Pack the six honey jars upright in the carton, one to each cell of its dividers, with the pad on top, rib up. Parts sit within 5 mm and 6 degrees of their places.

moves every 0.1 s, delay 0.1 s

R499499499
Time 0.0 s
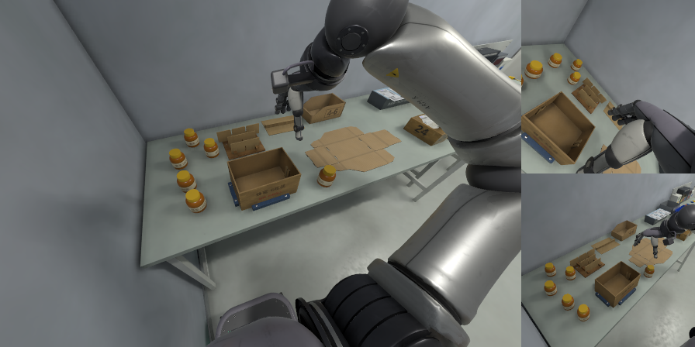C550 R516551329500600500468500595080t513490603i518589604m503590605r489590602e587544288

B505497500
B516491500
B530483500
B541476500
B544474500
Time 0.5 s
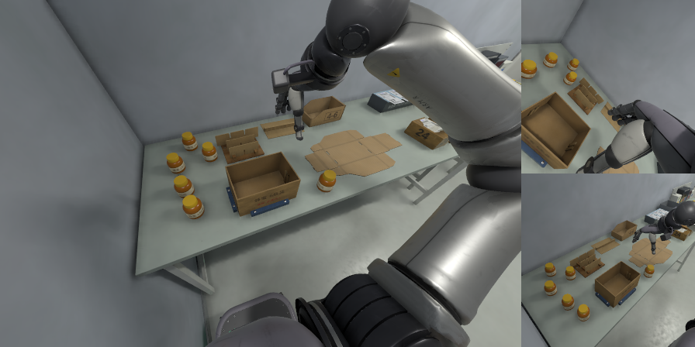C550 R516551330500600501468499595080t513490603i518589604m503590605r489590602e586544287

B539477500
B527485500
R497497494 B512493500
hold
hold
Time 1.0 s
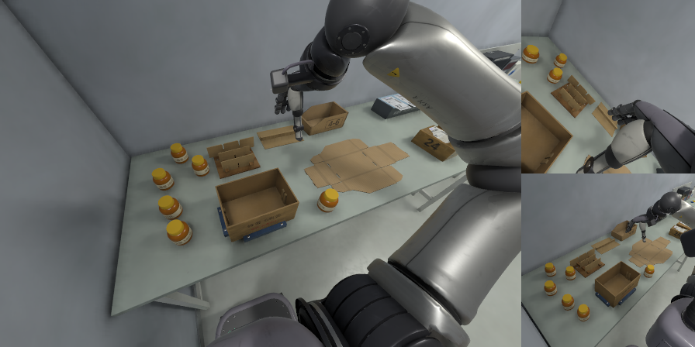C551 R515551328500600500468500595080t513490603i518589604m503590605r489590602e586543286

hold
hold
hold
R499500500
hold
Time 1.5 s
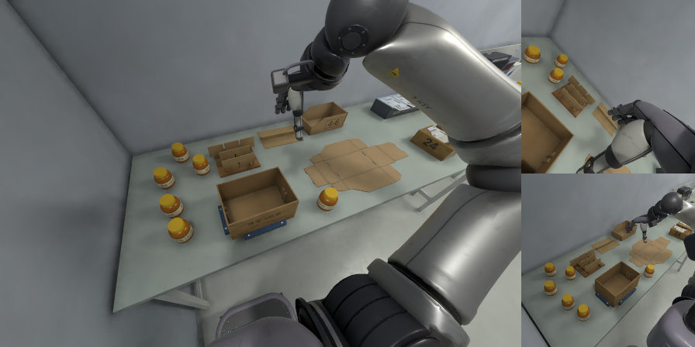C550 R516551329500600500468500595080t513490603i518589604m503590605r489590602e587544287

hold
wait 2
Rr500498500
Ri501500500m501500500r500479500
Ri502500500r501454487
Rm502500500r502450465
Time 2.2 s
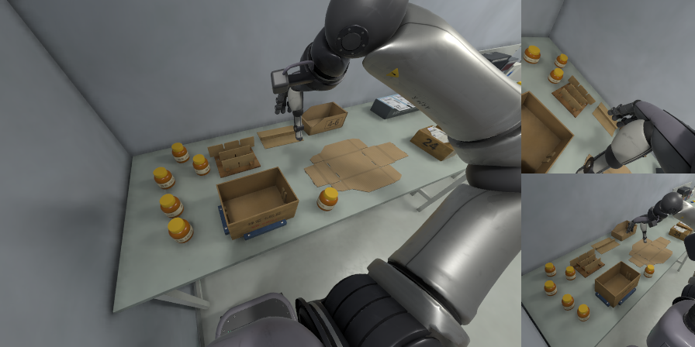C550 R516551329500600500468500595080t513490603i518589604m504590605r489577603e587544288

Rr502466454
Rr501489468
Rr501498485
Rr500500495
Rt501506501i498498500m498493500
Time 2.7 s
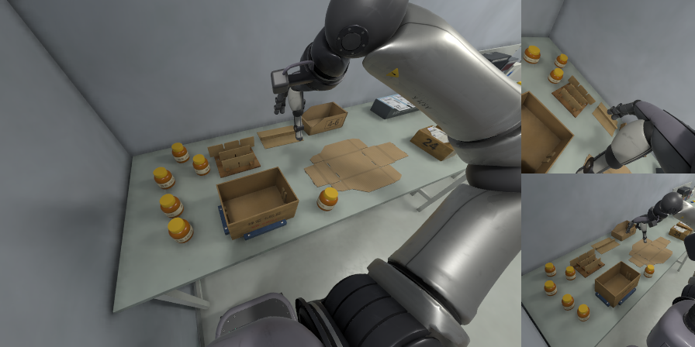C550 R516551329500600500468500595080t513489603i520589604m505590605r492534557e587544288

Rt502512502i498493502m498487501r500500499
Rt503523503i499487503m498487501
Rt503524501i500487502m499488500
Rt503521499i500487502m499489500
Ri500487501m500490500
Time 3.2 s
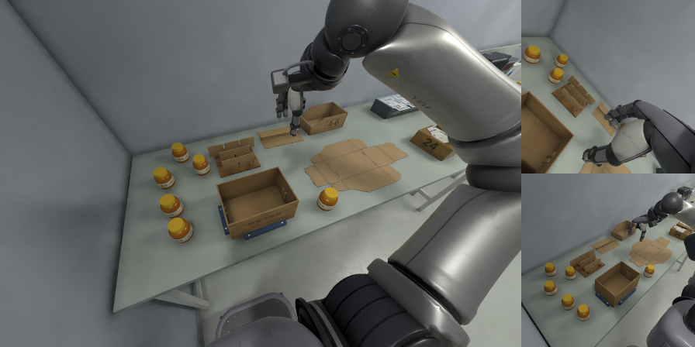C550 R516551329500600500468500595049t516513606i518575607m503574606r492534556e587544288

Ri500487500m500491500
Rm500491500
Ri500494499m500491499
Ri500496499m500492499
Ri500496498
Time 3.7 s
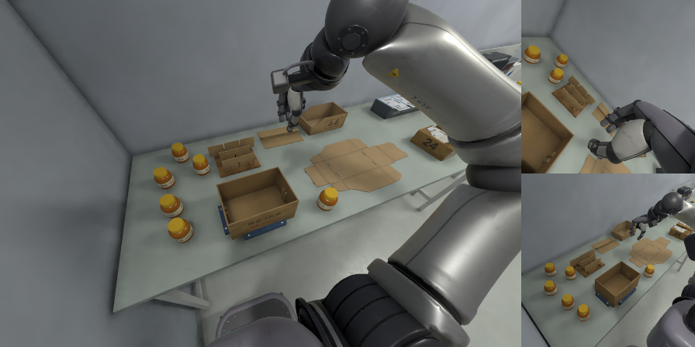C550 R516551329500600500468500595024t517522604i518560607m503558605r492534556e587544287

Ri500496499
Ri500497499
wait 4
R498499499
hold
hold
hold
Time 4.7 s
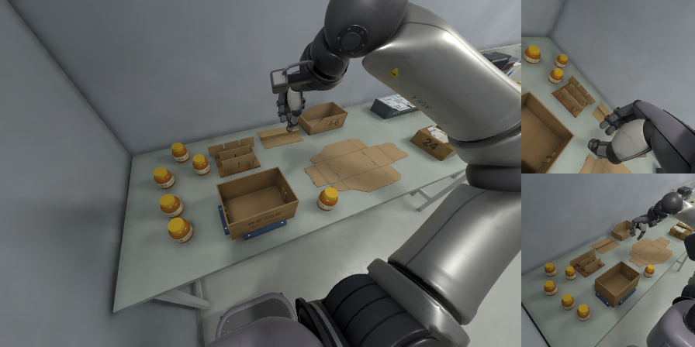C550 R515551329500600500468500595021t517522604i518555605m503556605r492534556e586544288

hold
R498499501
R495498506501503502500
R490497517504506505500
R484496532507511510500
R479494548510515514500
R474492563514519518500
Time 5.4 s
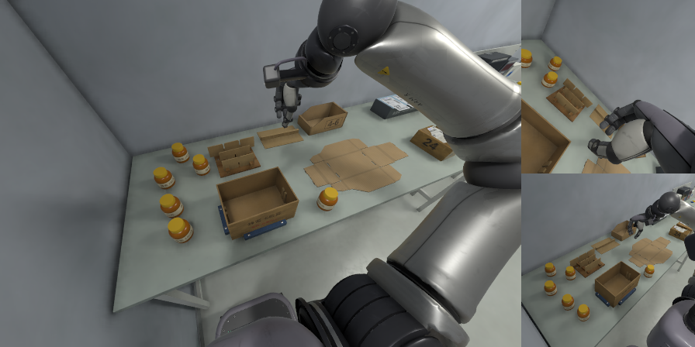C550 R513550334495600503474496596021t517522604i518555605m503556605r492534556e585543289

R470489575518520522500e478489514
R467488585522520524500e473488516
R465486590526518526500e469489518
R463486591529513525500e464491521
R459488587532506524500e460493522
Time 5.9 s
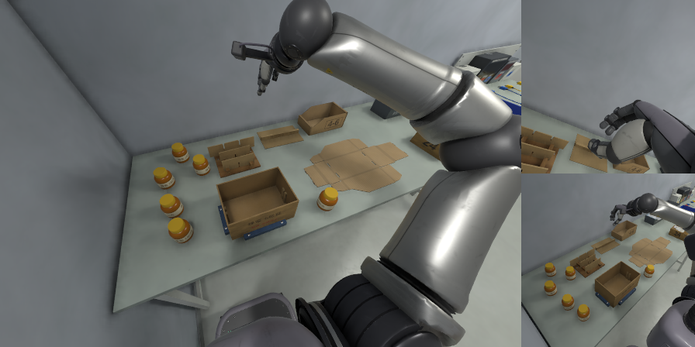C550 R500546364471591531505469595021t517522604i518555605m503556605r492534556e575539295

R453492577532497520500e457496522
R446500563529487515500e454499522
R439512547524478509500e451502521
R435529531516471501500e450505520
R435547516507467492500e449508518
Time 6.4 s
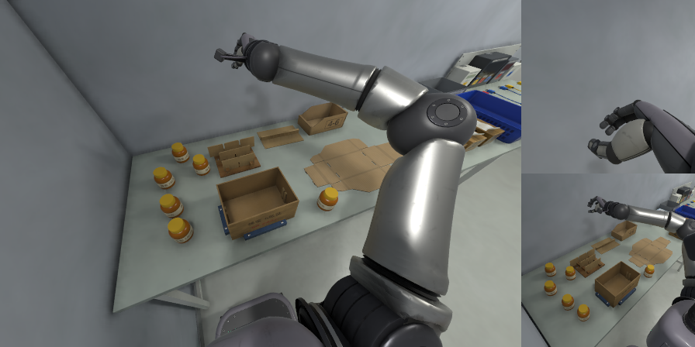C550 R481543396447561559514438577021t517522604i518555605m503556605r492534556e558536303

R441565504497466484500e450511516
R452579495488470476500e451514513
R469587490481476470500e453515511
R486587489477485466500e456515507
R501579489477492465500e460515505
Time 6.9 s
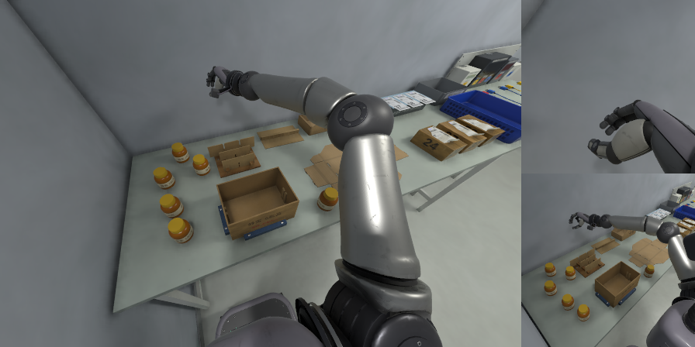C550 R458573397444578527463447576021t517522604i518555605m503556605r492534556e534542310

R513568491479500465500e463514503
R521555493483505466500e468513501
R523541496487508470500e472512499
R522529497491509475500e478510499
R518518498494509481500e483507499
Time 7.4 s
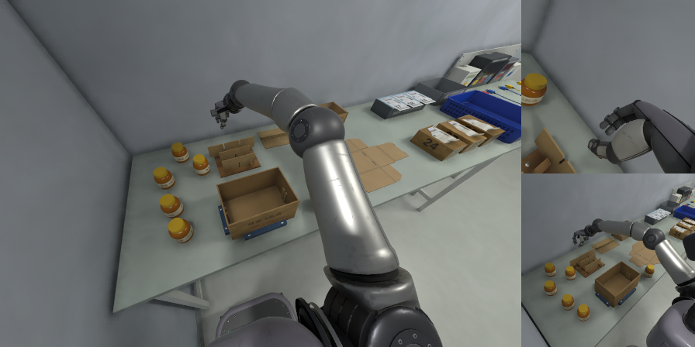C550 R465599394485599503449490586021t517522604i518555605m503556605r492534556e522547310

R512510498497506487500
R507504499
hold
hold
hold
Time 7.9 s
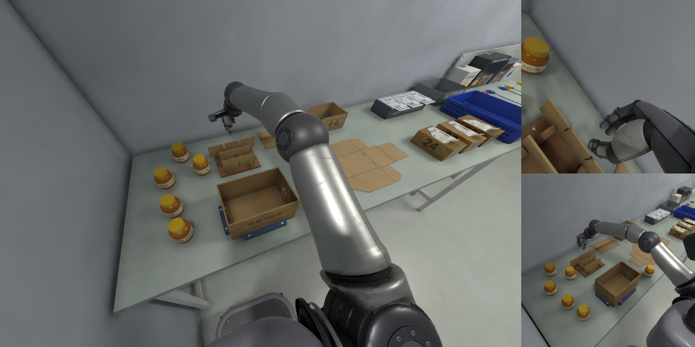C550 R470603394500600500454500589021t517522604i518555605m503556605r492534556e519549310

R499499498
hold
R499504498
R500513498500501500500
R500526497
R500537497
R500540497
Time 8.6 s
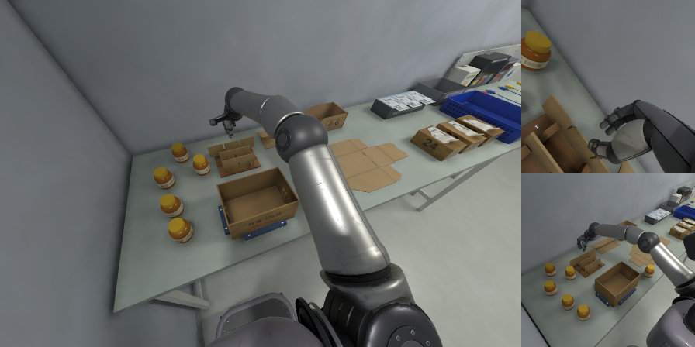C550 R470608394500600500455500589021t517522604i518555605m503556605r492534556e519549310

R499537498
R499526498
R500515498
R500506498
hold
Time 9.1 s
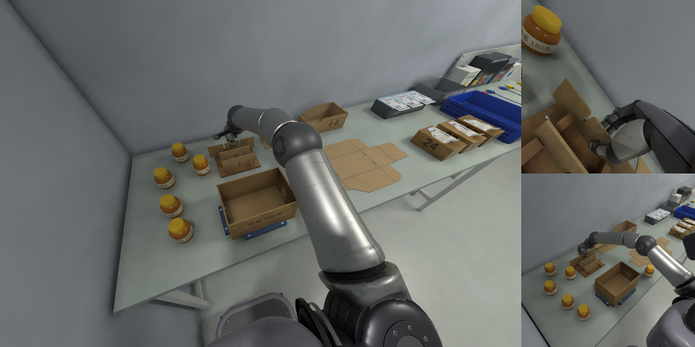C550 R470620393500600500455500589021t517522604i518555605m503556605r492534556e518554312

hold
hold
Rt500503500i500498500m500497500
Rt499503501
Rt499503501i500498500
Rt500504500i500498500m500497500
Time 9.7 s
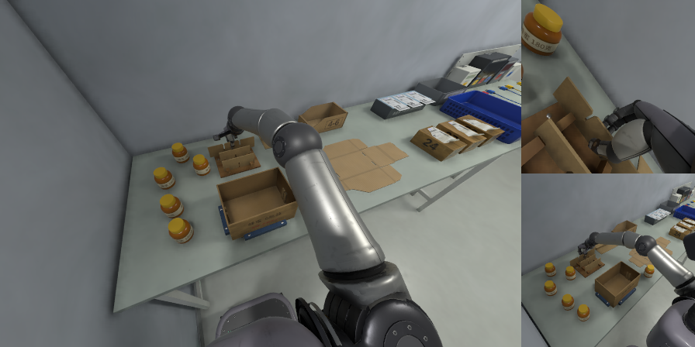C550 R470620393500600500455500589018t517524605i518554605m503554605r492534556e518554312

Rt501506500i500498500m500497500
Rt501506499i500498500m500497499
Rt501506499i500497500m500496499
Rt500505499i500497500m500496499
Ri500497500
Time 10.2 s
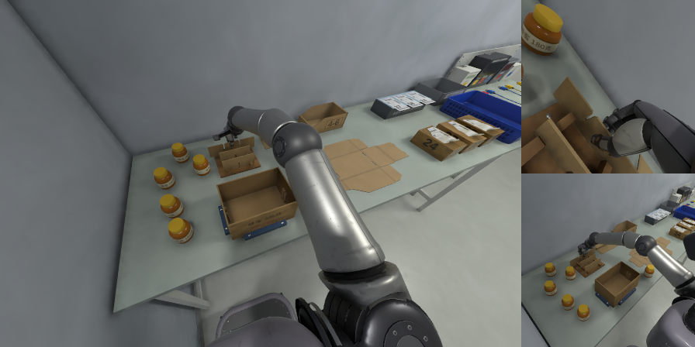C550 R470620393500600500455500589007t518531605i518551605m503550604r492534556e518554312

Rt500502500i500496499m501496499
Ri500495499m501496499
Rt500501500i499495498
Rt498502500i499495498m500496498
Rt498504499i499495498m500495497
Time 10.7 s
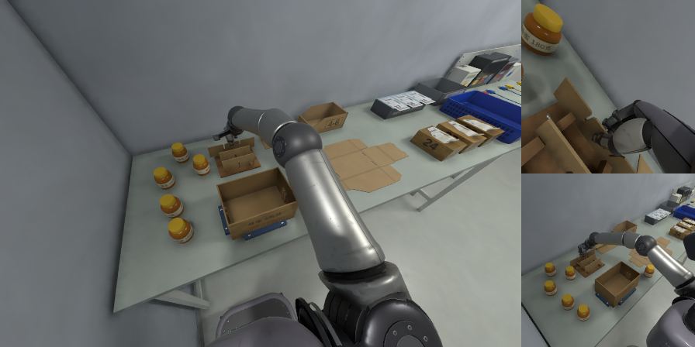C550 R470620393500600500455500589000t518533605i518546605m504545604r492534556e518554312

Rt499506499i500495498
Rt499507498m500496498
R500498499t500509497i500495498m500496498
Rt499508497
hold
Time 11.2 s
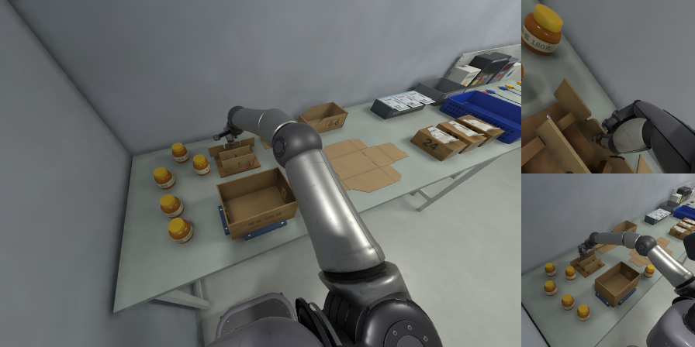C550 R470620393500600500455500589000t517533605i518544604m503543603r492534556e518554312

hold
R500487499
R500473499
R500455499
R500443497
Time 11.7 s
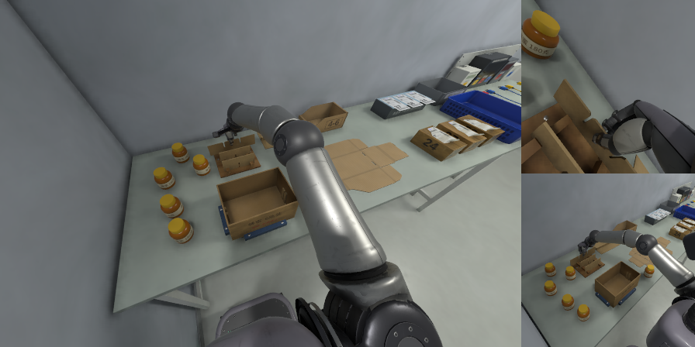C550 R470616393500600500455500589000t516532605i518544604m503542602r492534556e518553311

R503437491
R506439482500499500500
R512453466499498500500
R518470451498497499500
R522486440498496499500e535447465
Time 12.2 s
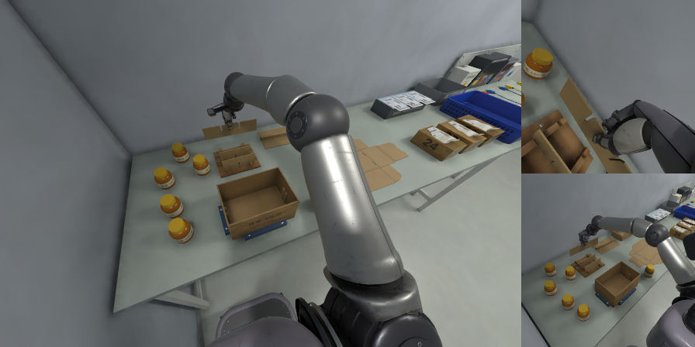C550 R472594387500600500454500589000t517532605i518544604m503542602r492534556e522539306

R524495435498496499500
R524499434497495499500
R524501434497495498500
R524501434497495498500
R524502434497496498500
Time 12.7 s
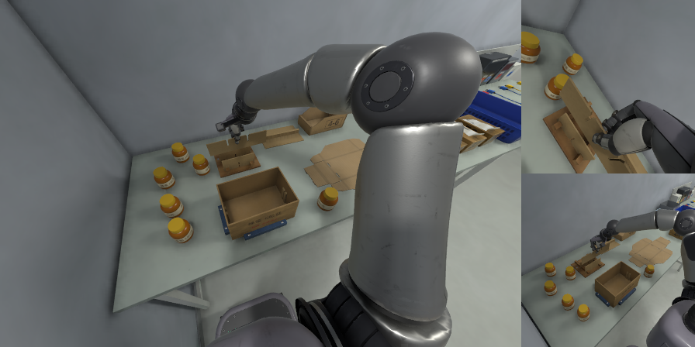C550 R482591362502600497449503586000t517532605i518544604m503542602r492534556e535519291

R524502433497496499500
R524502436497496498500
R520502445497496498500e526487466
R516502456497496498500e542500485
R512501465e555513502
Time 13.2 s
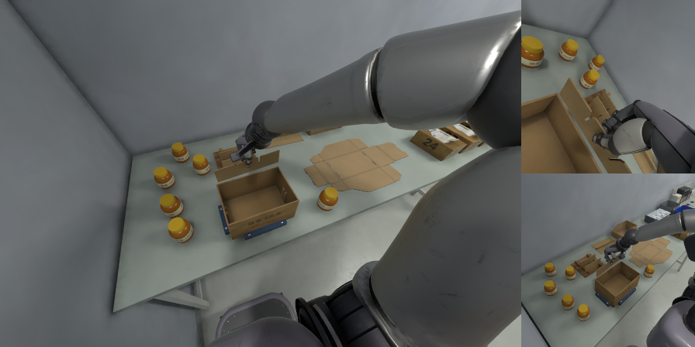C550 R492592337504600494444507583000t517532605i518544604m503542602r492534556e545509274

R510500470e563523511
R511500472499498500500e560529512
R510499472e554532511
R508499477500498499500e540526508
Re523516505
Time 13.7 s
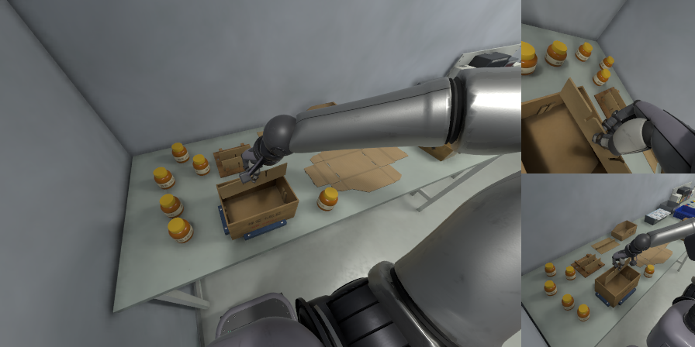C550 R496593324504600492442509581000t517532605i518544604m503542602r492534556e568517276

hold
hold
hold
hold
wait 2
R498500500
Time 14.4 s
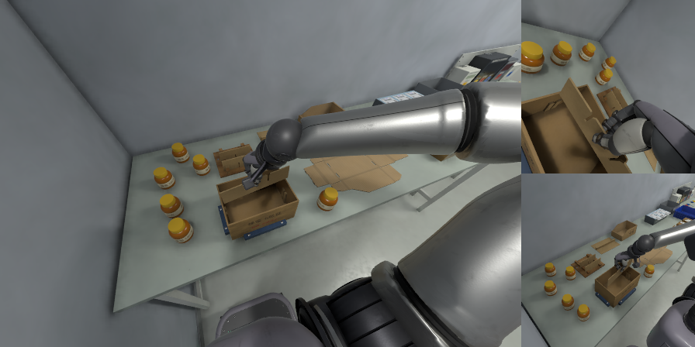C550 R498593322505600493441509580000t517532605i518544604m503542602r492534556e573521277

hold
hold
R499500500
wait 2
R499503501498498501500
R498506502497495502500e509515512
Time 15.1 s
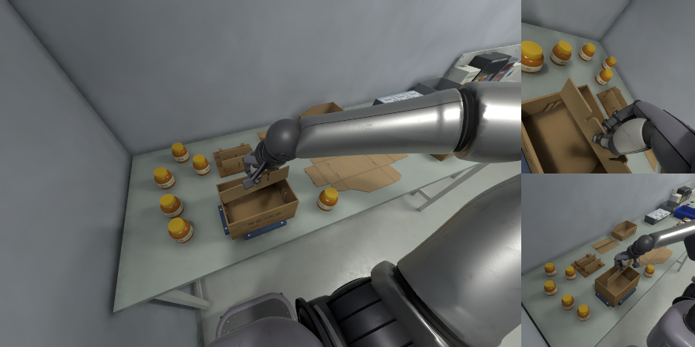C550 R497593322505600493441509580000t517532605i518544604m503542602r492534556e573521277

R498511503495492502500e512521518
R498514503495492502500e512524520
R499517502496496501500e508520518
R499519501498502501500e505515515
R499519500499508500500e501510513
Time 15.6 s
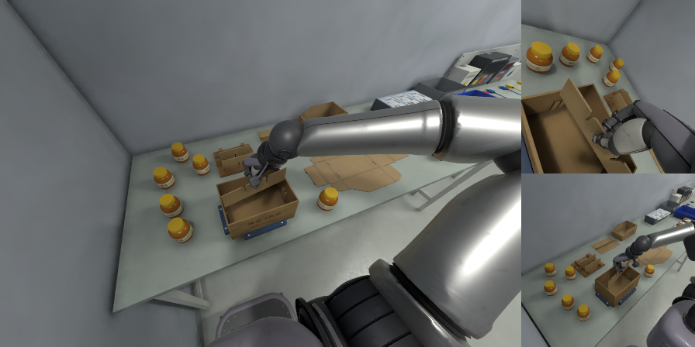C550 R497598323504599487435512575000t517532605i518544604m503542602r492534556e577528283

R499519499500512500500e499507511
R499517500500512500500e496504508
R499515499500509500500
hold
hold
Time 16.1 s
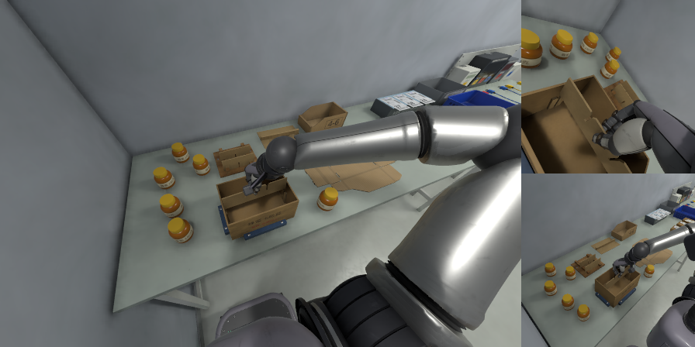C550 R497605323502599486446513583000t517532605i518544604m503542602r492534556e575531288

hold
hold
R500505500
R500510500
R500515500
R499518500
